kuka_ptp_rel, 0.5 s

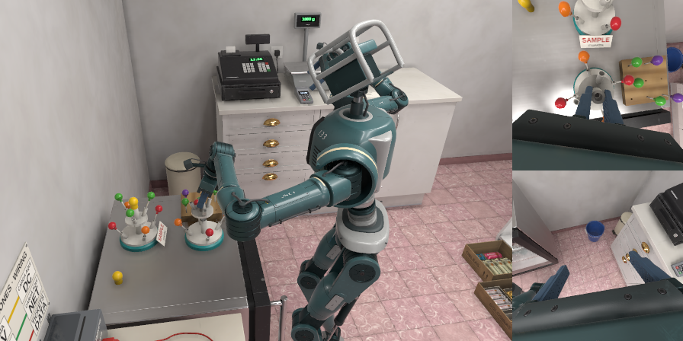R joints 101 134 -60 114 -73 87 -33, 202 -576 348, 66 -9 -75, 18 -94 27, 110. L joints 84 44 -83 113 -112 88 69, 489 160 155, 36 1 -93, 2 -100 0, 20. Torso joints 450. Base. Camera 111 1180 943, 16 -84 -53, -98 -20 1

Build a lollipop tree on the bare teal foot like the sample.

L: PTP_REL {A1 -3.06, A2 0.20, A3 -1.67, A4 -0.25, A5 -3.49, A6 -2.71, A7 0.48}
L: GRIP(13.5)
